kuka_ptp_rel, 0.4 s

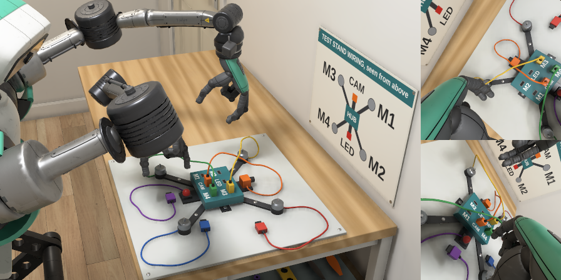R joints 127 13 -104 117 75 -98 95, 423 5 101, 1 -35 -94, 100 0 1, 55, tips 15 -1 124, 15 93 126, 6 44 74, -10 41 66, -21 39 60. L joints 120 23 -97 63 -76 96 -157, 574 112 172, -55 18 -82, -78 24 58, 74, tips 15 -3 124, 24 -90 125, 6 -95 125, -10 -40 66, -22 -39 59. Torso joints 178. Base. Camera 211 -981 779, 26 82 -52, 95 -31 0

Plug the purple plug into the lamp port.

R: PTP_REL {A1 -5.08, A2 -4.49, A3 -6.02, A4 -2.83, A5 -6.19, A6 3.31, A7 3.81}
R: GRIP(30.6)
R: SET_thumb({thumb_x 0.1, thumb_y 13.9, thumb_z 0.0})
R: SET_index({index_x 0.0, index_y -13.5, index_z 0.2})
L: PTP_REL {A1 -1.08, A2 -8.88, A3 -0.58, A4 -5.47, A5 0.89, A6 -1.54, A7 3.21}
L: GRIP(37.6)
L: SET_thumb({thumb_x 0.0, thumb_y -14.9, thumb_z 0.0})
L: SET_index({index_x 0.0, index_y 15.0, index_z -0.1})
L: SET_middle({middle_x -0.1, middle_y 15.8, middle_z 0.0})
